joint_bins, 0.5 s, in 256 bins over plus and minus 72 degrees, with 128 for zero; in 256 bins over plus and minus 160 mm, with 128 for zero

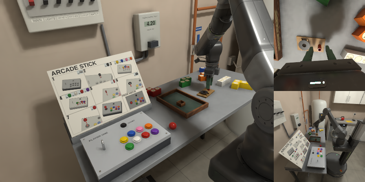R joints 32 55 75 0 50 -52, 509 -353 843, -1 0 -100, 36 -93 0, 43. Torso joints 468. Base. Camera -24 470 1305, 77 -45 -46, -54 -84 -9

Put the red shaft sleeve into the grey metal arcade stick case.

128 129 128 128 128 128 99 128 128 128 128
